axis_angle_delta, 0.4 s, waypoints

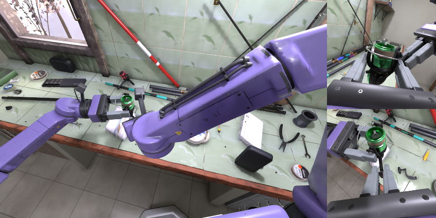R 423 39 251, 69 26 -67, 34 -94 -1, 14. L 492 69 249, -6 -100 0, -100 6 1, 62. Base. Head -9 50. Camera 126 -11 657, 63 -10 -77, -15 -99 0

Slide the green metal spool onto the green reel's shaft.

right position: 0.0 0.0 0.0; rotation: -0.41 -0.17 0.89 0.1; gripper: 1.3
left position: 0.0 0.0 0.0; rotation: -0.98 0.17 -0.12 0.1; gripper: 5.2
base: 0.0 0.0 0.8
